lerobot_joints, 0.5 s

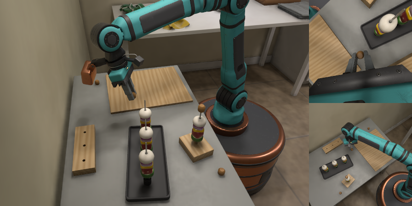R joints -39 11 88 12 94 44, 547 454 139, -30 2 -95, 9 100 0, 21. Camera 397 1142 660, 8 -78 -63, -100 -9 0
{"j1.pos": -39.1, "j2.pos": 11.2, "j3.pos": 87.5, "j4.pos": 12.0, "j5.pos": 93.8, "j6.pos": 43.6, "grip.pos": 19}

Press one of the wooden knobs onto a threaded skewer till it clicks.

{"j1.pos": -46.0, "j2.pos": 14.6, "j3.pos": 75.7, "j4.pos": 12.3, "j5.pos": 102.5, "j6.pos": 44.1, "grip.pos": 10}
